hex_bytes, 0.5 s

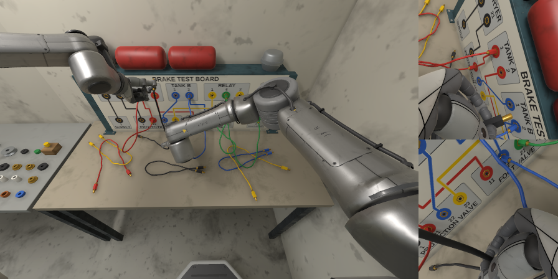R -206 577 502, -83 47 31, 54 48 70, 0, tips 19 46 124, 20 58 125, 7 47 80, -11 43 71. L -207 313 555, 70 31 64, 61 -73 -32, 0, tips 18 -39 122, 19 -62 123, 7 -48 68, -11 -47 60. Base. Head -1 47. Camera 703, 0 74 68, 100 0 0

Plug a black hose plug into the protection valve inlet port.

71B8EE8BF800800800FFF80885B7D68097BC7CF80B8017C58008077CAA85CE1592876A8AB41FFF8007FE7F4800800800800800800800800800800800800800800
